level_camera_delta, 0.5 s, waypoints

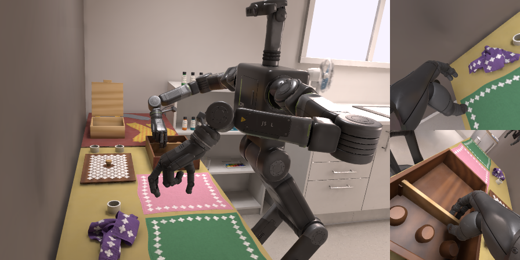R -131 541 1535, 3 100 -2, 35 -3 -94, 16, tips 14 29 125, 24 61 125, 4 60 125, -10 42 58, -22 41 52. L -28 374 730, 0 100 -1, 97 0 25, 67, tips 15 -6 125, 24 -87 126, 7 -88 126, -10 -40 66, -21 -39 59. Base. Camera 587, 2 28 96, 100 -7 0

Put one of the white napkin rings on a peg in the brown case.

R499468500500500500503t501500500i500503500m502504500r500498507l500499505 L500500500500500500501t500500500i500500500m500500500r500500500l500500500 B500500500
